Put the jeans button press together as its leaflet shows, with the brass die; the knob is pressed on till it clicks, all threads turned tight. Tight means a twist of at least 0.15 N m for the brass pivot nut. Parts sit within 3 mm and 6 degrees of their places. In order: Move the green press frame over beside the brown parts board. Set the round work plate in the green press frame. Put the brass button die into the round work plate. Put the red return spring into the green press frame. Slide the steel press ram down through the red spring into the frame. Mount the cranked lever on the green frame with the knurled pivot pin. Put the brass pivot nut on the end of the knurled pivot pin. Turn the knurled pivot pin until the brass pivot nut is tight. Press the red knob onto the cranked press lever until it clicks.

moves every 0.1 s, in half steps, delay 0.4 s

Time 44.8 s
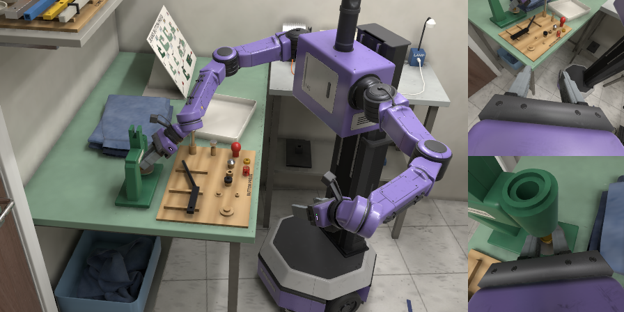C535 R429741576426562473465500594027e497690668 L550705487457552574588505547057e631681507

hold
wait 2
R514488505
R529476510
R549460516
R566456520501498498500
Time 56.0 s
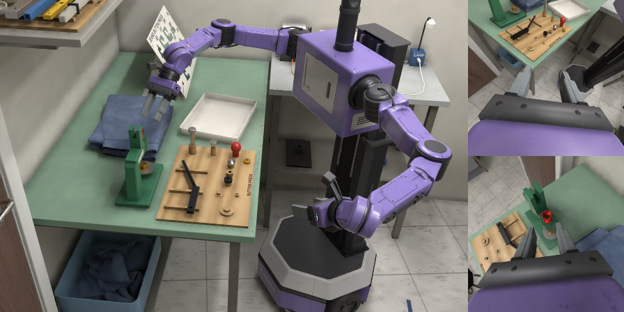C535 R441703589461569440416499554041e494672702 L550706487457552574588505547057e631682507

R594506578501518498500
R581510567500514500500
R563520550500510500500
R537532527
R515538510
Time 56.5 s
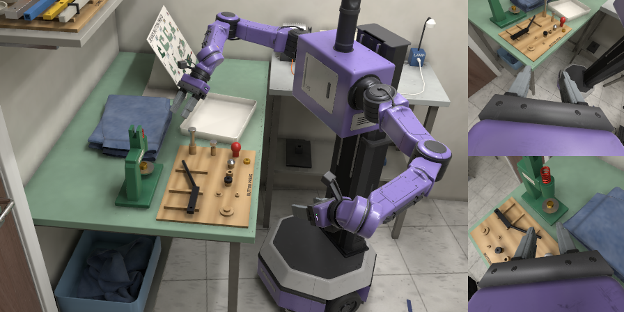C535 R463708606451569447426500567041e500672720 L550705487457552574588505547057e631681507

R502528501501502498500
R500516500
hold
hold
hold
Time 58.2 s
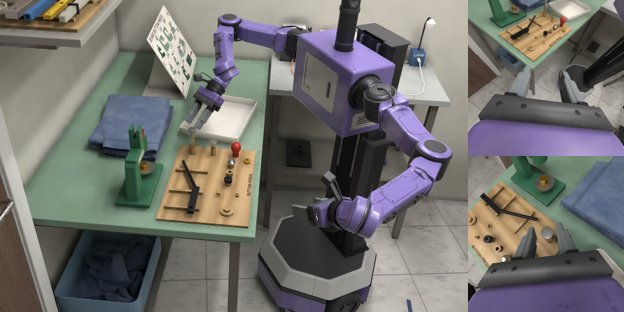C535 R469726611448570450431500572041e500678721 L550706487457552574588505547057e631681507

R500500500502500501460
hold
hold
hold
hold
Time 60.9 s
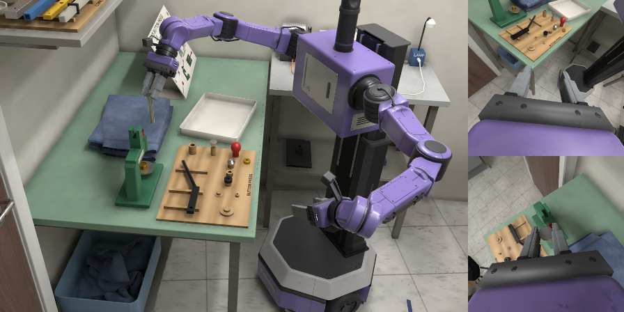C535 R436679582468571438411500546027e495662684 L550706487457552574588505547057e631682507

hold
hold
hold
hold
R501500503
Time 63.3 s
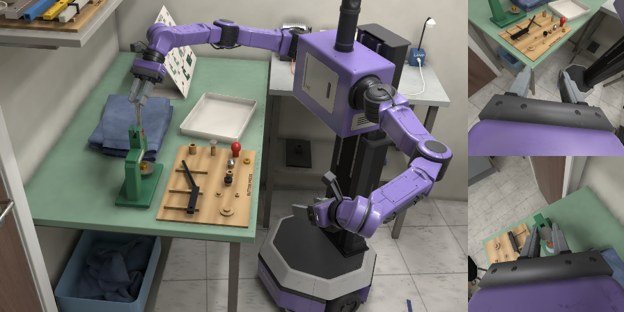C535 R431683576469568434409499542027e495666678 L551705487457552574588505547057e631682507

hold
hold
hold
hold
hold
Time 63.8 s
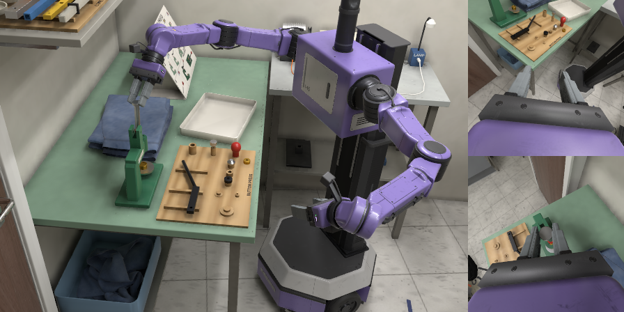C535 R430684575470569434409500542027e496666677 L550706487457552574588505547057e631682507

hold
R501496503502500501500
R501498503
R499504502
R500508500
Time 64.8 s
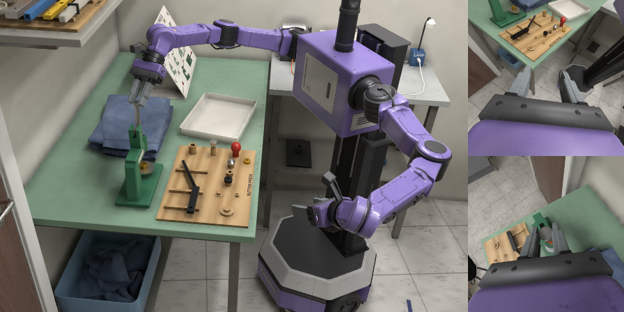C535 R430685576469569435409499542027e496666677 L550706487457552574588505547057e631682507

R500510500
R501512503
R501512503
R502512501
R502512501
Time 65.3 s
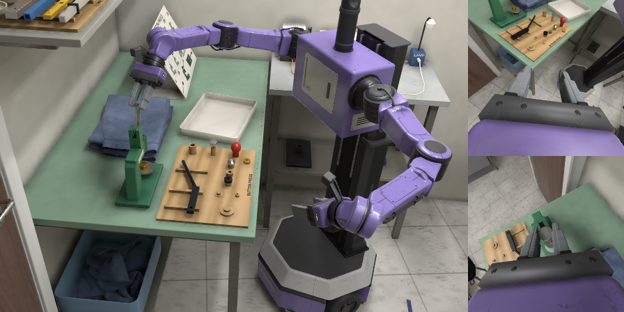C535 R430687576469569435409499542027e495668678 L550706487457552574588505547057e631682507

R500512500
R499510502
R499510502
R501512503
R500516500
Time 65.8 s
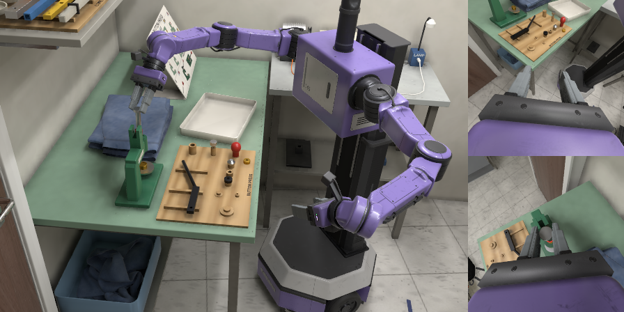C535 R430691576469569435409499542027e495669679 L550706487457552574588505547057e631682507

R498500499500500500500
R498500499501500498500
hold
hold
hold
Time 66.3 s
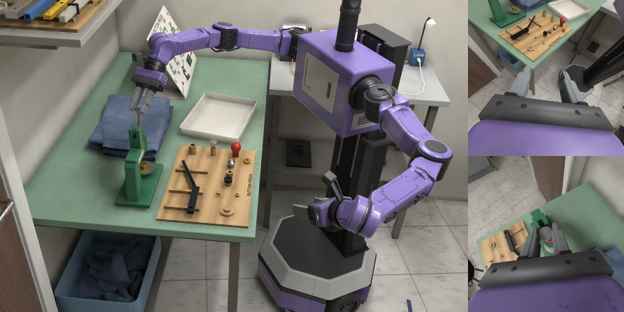C535 R431691576469568434409499542027e494670680 L551705487457552574588505547057e631682507

hold
hold
R500498500
R499498497503500499500
R499502497
R500504500
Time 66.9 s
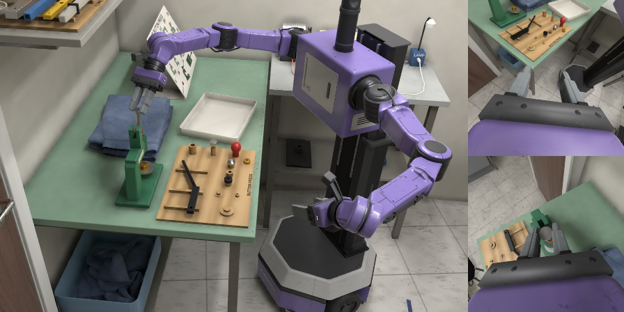C535 R430691576469569434409499542027e495669679 L550705487457552574588505547057e631682507

R500508500
R500512500
R500516500
R498500499500500500500
R498500499501500498500
hold
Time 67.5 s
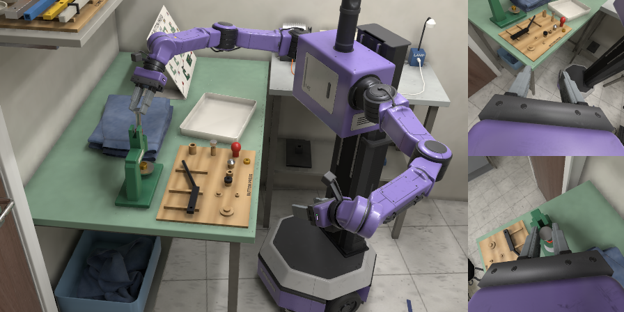C535 R430691576469569435409499542027e495669679 L550705487457552574588505547057e631682507

hold
hold
hold
hold
R500502500
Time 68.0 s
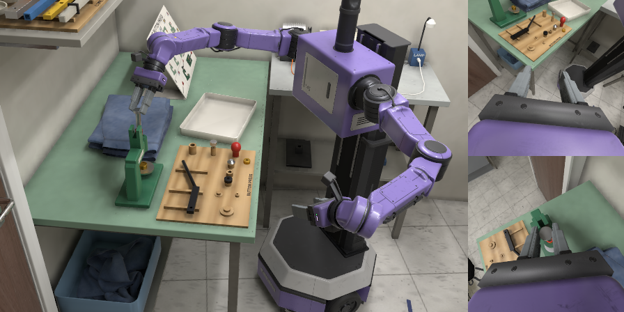C535 R430691576469570435409499542027e495669679 L550706487457552574588505547057e631682507

R500504500
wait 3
R498504499
R497504501
R499504502
R502504501
R501504498
hold
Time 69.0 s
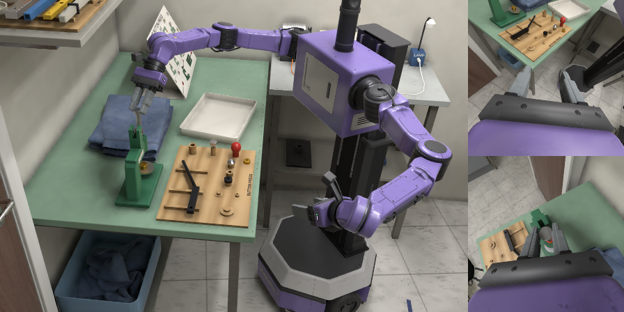C535 R430691576469569435409499542027e495669679 L550705487457552574588505547057e631682507

R501506496
R498504496
hold
hold
R496506499
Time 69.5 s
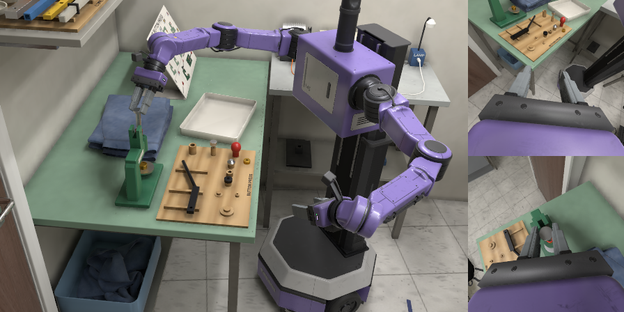C535 R430691576469569435409499542027e495669679 L550705487457552574588505547057e631682507

R497506501
R498504503
hold
R498504506
R499506504
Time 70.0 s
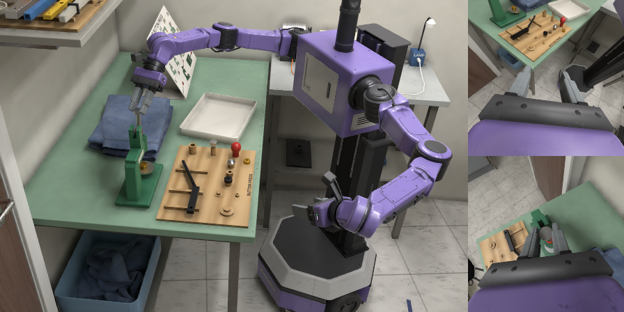C535 R430691575469569435409499542027e495669678 L550705487457552574588505547057e631682507

hold
R501504503
R502504501
hold
R502506497
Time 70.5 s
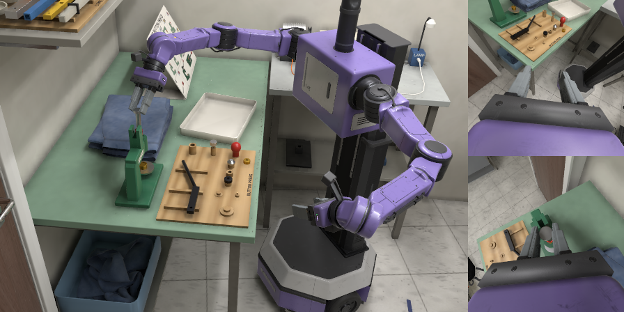C535 R430691576469569434409499542027e495669679 L550705487457552574588505547057e631682507

R503506495
R502504494
R503504492
R501506491
R501506491
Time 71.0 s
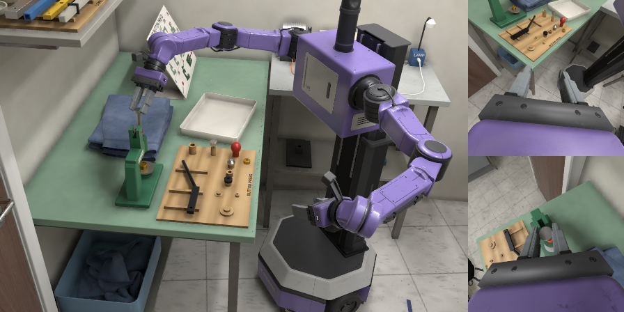C535 R431691576469569435409499542027e495669680 L550705487457552574588505547057e631682507

R500504493
R499504497
hold
R498506499
R497506498
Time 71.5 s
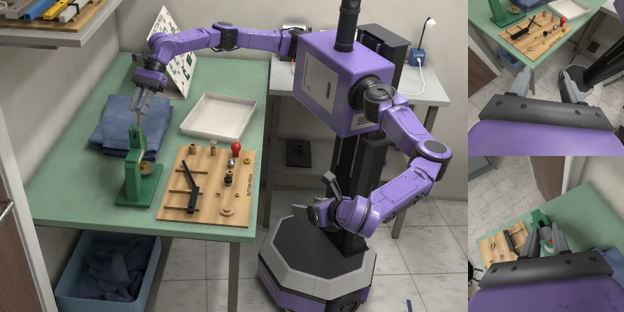C535 R431691575468569435409498542027e495669678 L550705487457552574588505547057e631682507

R496504499
R496504502
R496504502
R495506504
R494506506
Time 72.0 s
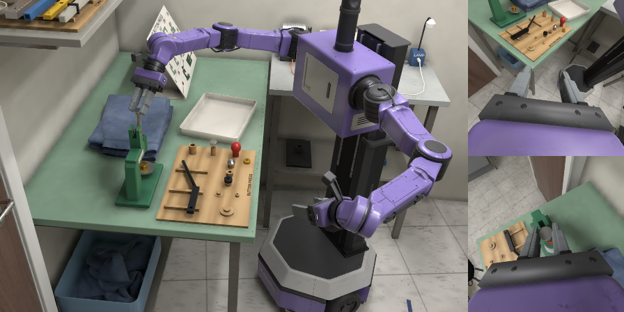C535 R430691575469569435409499542027e495669678 L550705487457552574588505547057e631682507

R493504507
R496504507
R496504507
hold
R499506504
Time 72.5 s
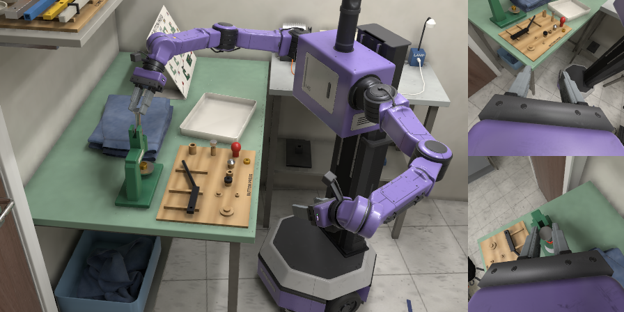C535 R430691575470569434409500542027e495669678 L551705487457552574588505547057e631682507

R499504504
R499504504
R499506504
R502506501
R503504499
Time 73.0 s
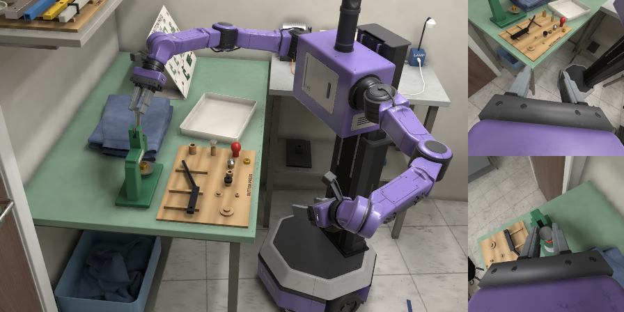C535 R430691576470569434409499542027e495669679 L550705487457552574588505547057e631682507

R502504497
R502506497
R505506496
R506504494
R506504492
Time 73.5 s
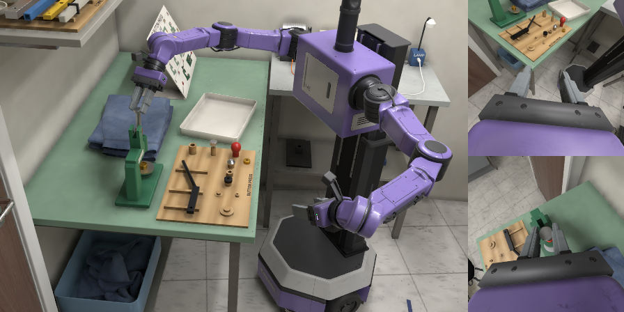C535 R430691577469569435409499542027e495669680 L550705487457552574588505547057e631682507

hold
R504506493
R502506494
hold
R499504494
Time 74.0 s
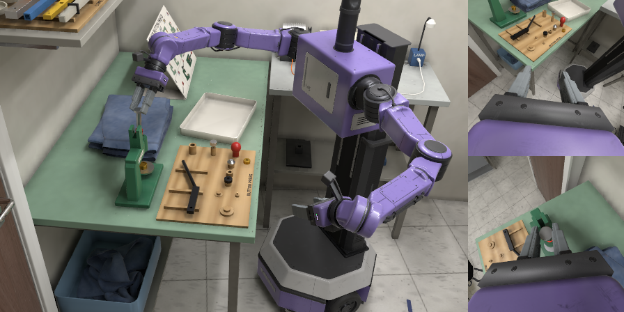C535 R431691576469569435409498542027e495669679 L550705487457552574588505547057e631682507

hold
R498506496
R498506496
R498504496
R497504498
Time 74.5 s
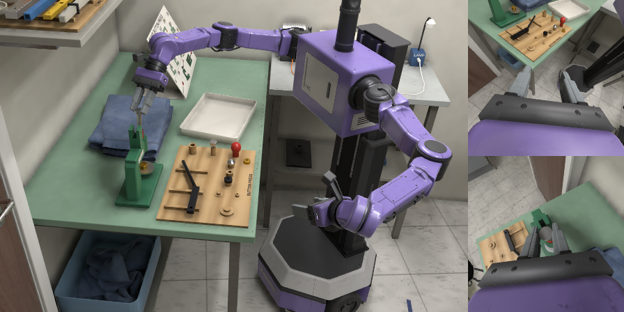C535 R431691575469569435409498542027e495669679 L550705487457552574588505547057e631682507

R494504498
R494506501
R494506501
R493504503
R492504504
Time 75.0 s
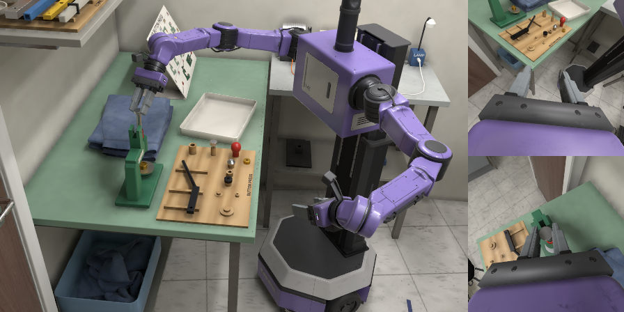C535 R431691575469569435409499542027e495669678 L550705487457552574588505547057e631682507

R492506504
R492506504
R494504506
R497504505
R497504505
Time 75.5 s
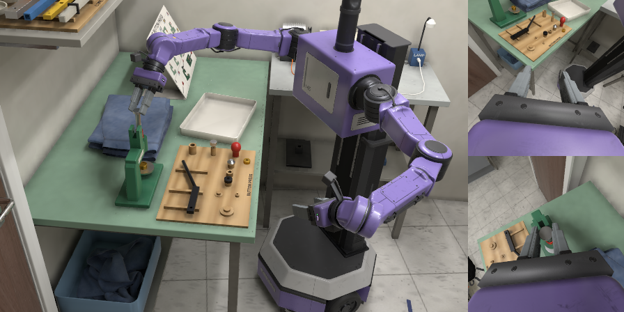C535 R430691575470569434409500542027e495669678 L550705487457552574588505547057e631682507

R497506505
hold
R499504504
R501504503
R501506506
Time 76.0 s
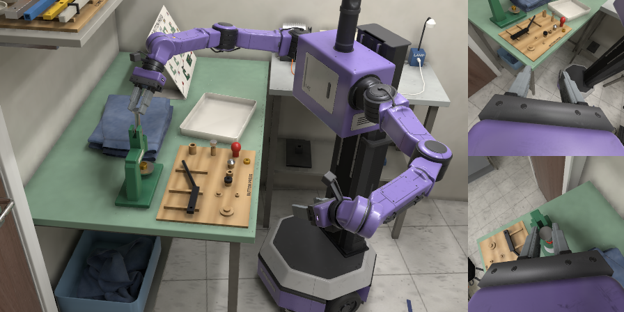C535 R430691576470569434409499542027e495669678 L550705487457552574588505547057e631682507

hold
R501504503
R503504499
R504506498
hold
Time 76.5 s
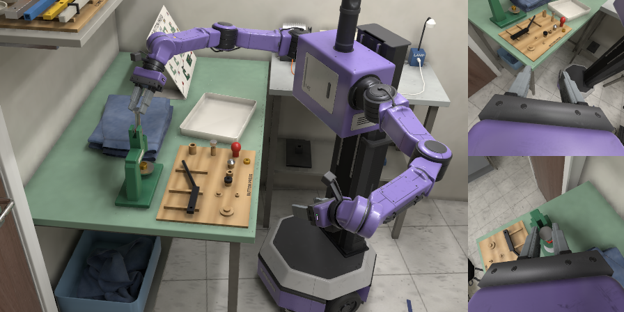C535 R430691576469569434409499542027e495669680 L550705487457552574588505547057e631682507

R505504496
R506504494
R507504493
R501504496
R498506499
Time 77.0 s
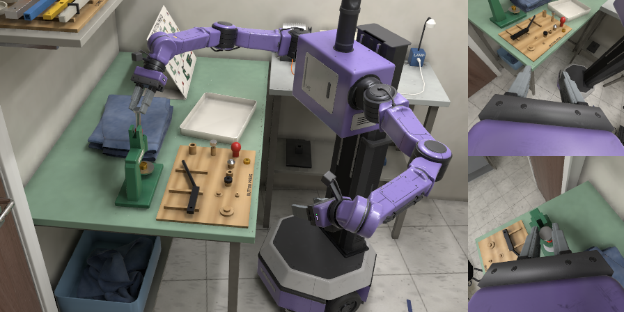C535 R430691577468569435409498542027e495669680 L550705487457552574588505547057e631682507

hold
R497504501
hold
hold
R498506496
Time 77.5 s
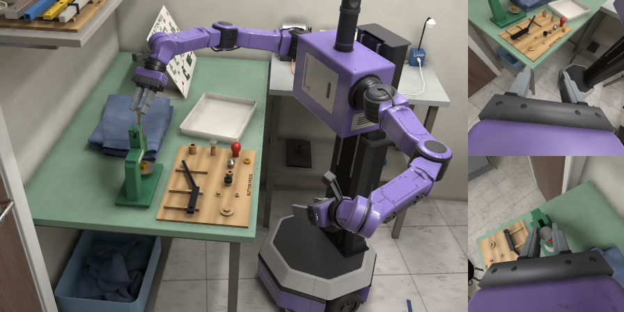C535 R431691576469569435409499542027e495669679 L550705487457552574588505547057e631682507

R499506494
R496504495
hold
R496506499501502498500
R496506502500504500500
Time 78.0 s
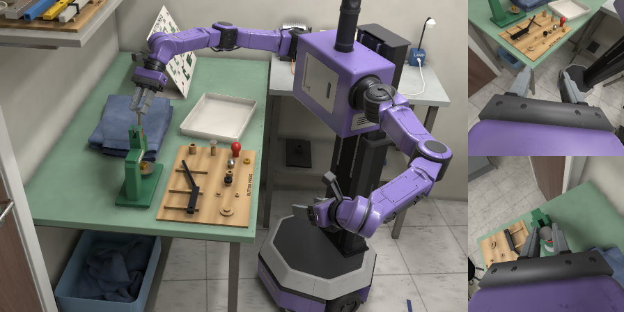C535 R431691576469569435409499542027e495669679 L550705487457552574588505547057e631682507

hold
R497504501500500500500
R497504501503494499500
R499504502
R498506503502500501500
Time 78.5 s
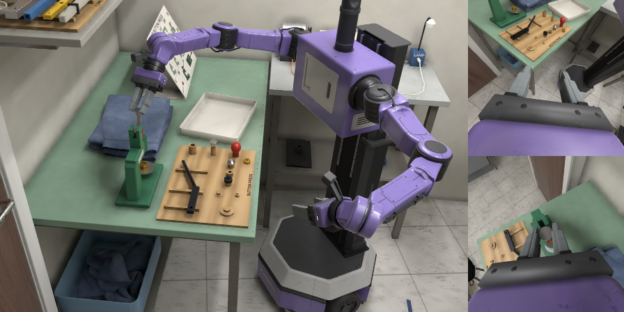C535 R430691576469569435410499543027e495669679 L550705487457552574588505547057e631682507

R496506502500506500500
R496504502500508500500
R499504502502502501500
R499504502502496501500
R497506501502492501500
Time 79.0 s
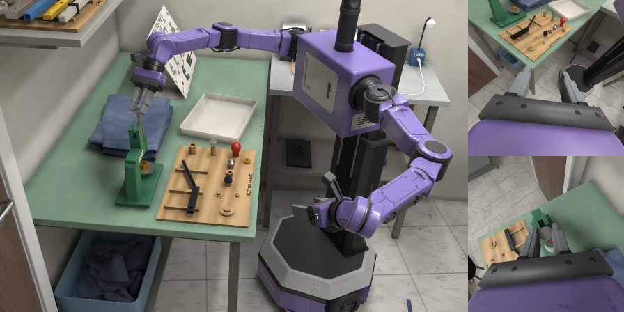C535 R430691576470569435409499541027e495669679 L550705487457552574588505547057e631682507

R497506501500496500500
R498504499502504501500
R497504501502508501500
R498506499
R497506498500498500500
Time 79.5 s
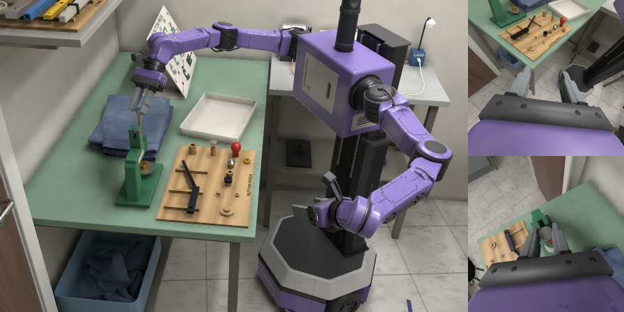C535 R430691576470569434409500541027e495669679 L550705487457552574588505547057e631682507

R497504498500492500500
R497504498501494498500
R496506499500502500500
R496506499502508501500
R497504501
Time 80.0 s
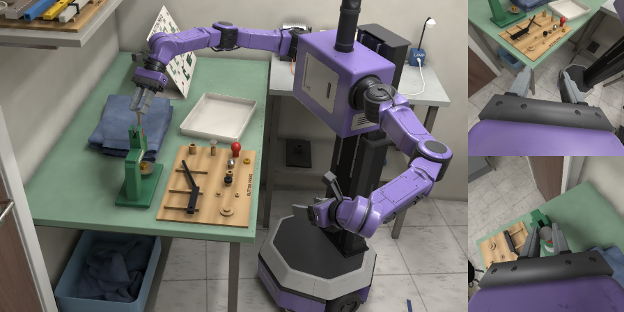C535 R430691576469569435409499542027e495669679 L550705487457552574588505547057e631682507

R497504501502500501500
R498504503500494500500
R497506505
R497504505500500500500
R497504505503506499500
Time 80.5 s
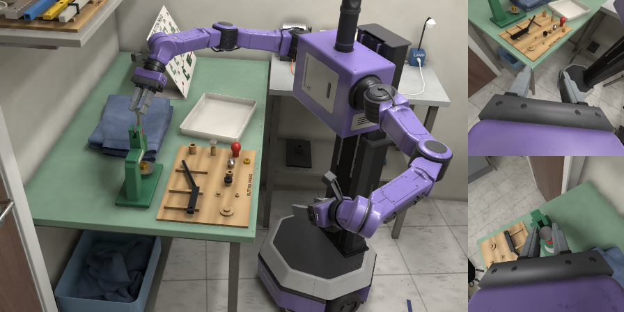C535 R430691575468569435410499543027e495669678 L551705487457552574588505547057e631682507

R501504503
R500506500502502501500
R503506499502494501500
R501504498
R501504498501498498500
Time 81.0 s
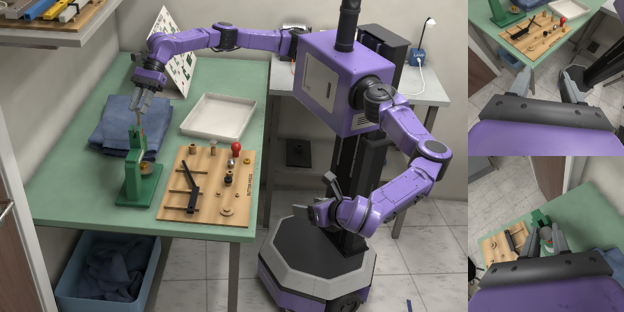C535 R430691576469569435410500543027e495669679 L550705487457552574588505547057e631682507

R501504496501504498500
R502506494500506500500
R500504493500502500500
R502504494499496497500
R499504494499492497500
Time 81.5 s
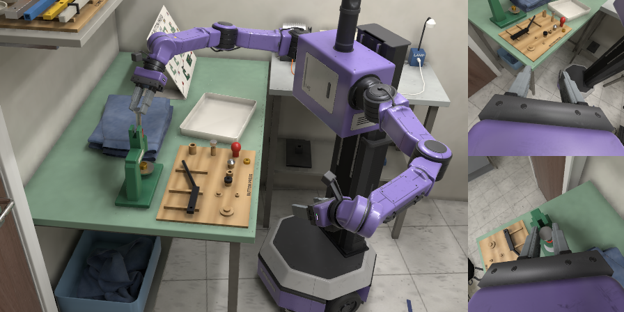C535 R430691576469569435409499542027e495669679 L550705487457552574588505547057e631682507

R499506497499496497500
R498506499500502500500
R497504501500508500500
R496504502
R496504502501498498500
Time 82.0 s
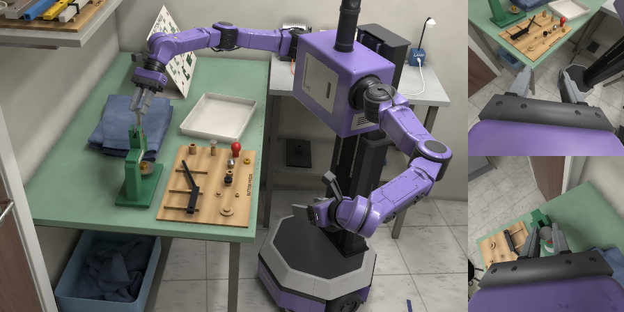C535 R430691575470569435409499541027e495669678 L550705487457552574588505547057e631682507

R496506502500492500500
R497506505
R497504508502502501500
R496504507502508501500
R498504503
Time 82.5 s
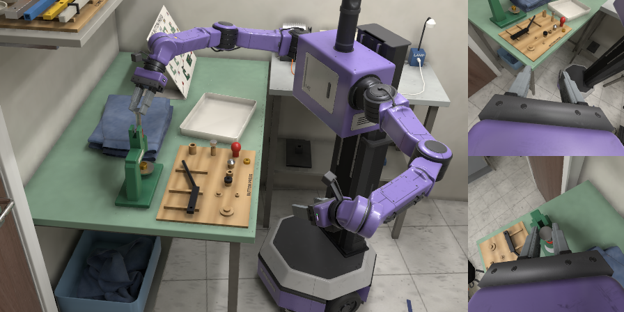C535 R430691575469569435409500542027e495669678 L550706487457552574588505547057e631682507

R499504502502500501500
R500506500502494501500
R500504500
R502504501501498498500
R501504498501504498500
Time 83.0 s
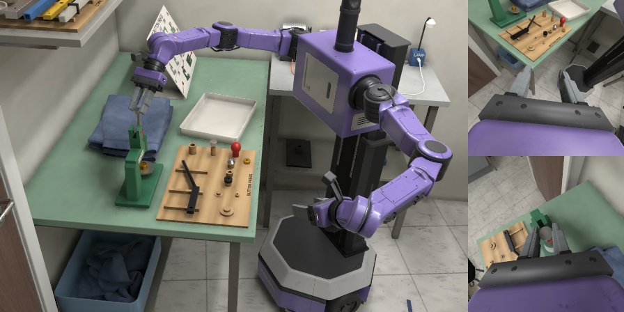C535 R430691576468569435410499544027e495669679 L550705487457552574588505547057e631682507

R502506497501506498500
R505504496501502498500
R505504496500496500500
R504504493499492497500
R500506493499496497500
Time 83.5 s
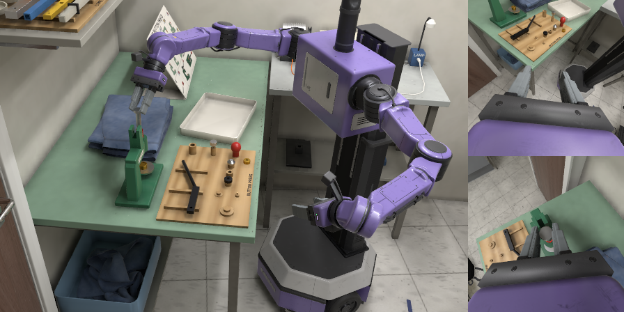C535 R430691576469569435409499542027e495669679 L550705487457552574588505547057e631682507

R499504494501504498500
R499504494500508500500
R501504496500504500500
R501504496498496499500
R499506497499492497500
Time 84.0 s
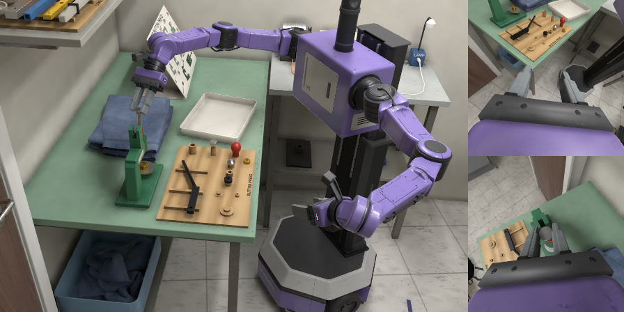C535 R431691576470569435409499541027e495669679 L550705487457552574588505547057e631682507

R497504498
R496504499501502498500
R497504501500506500500
R498504499500508500500
R498504499500504500500
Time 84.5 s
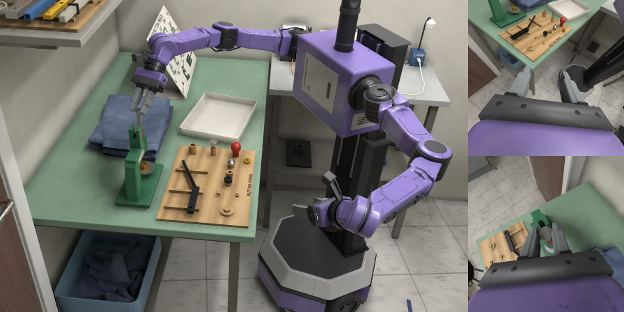C535 R431691575470569435409499541027e495669678 L550705487457552574588505547057e631682507

R498504499
hold
hold
R498506499
R500510500500498500500
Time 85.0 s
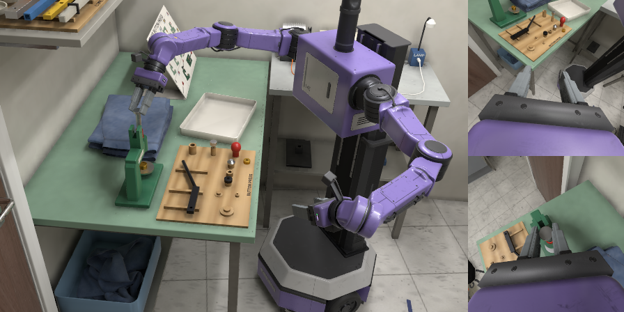C535 R430691575468569436410499544027e495669678 L550705487457552574588505547057e631682507

R500514500500496500500
R500520500
R498524499
R497502498501500498500
R497502498
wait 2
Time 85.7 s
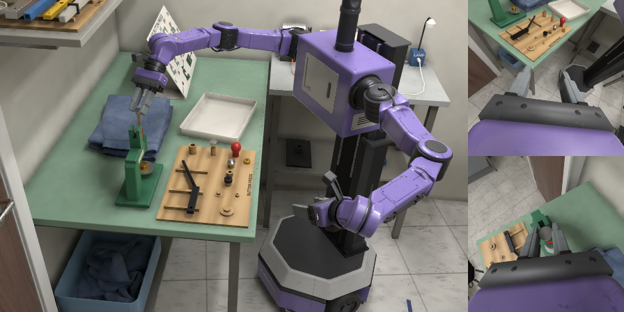C535 R431691575468568434410499543027e495669679 L551705487457552574588505547057e631682507

hold
hold
hold
R500504500503498499500
hold
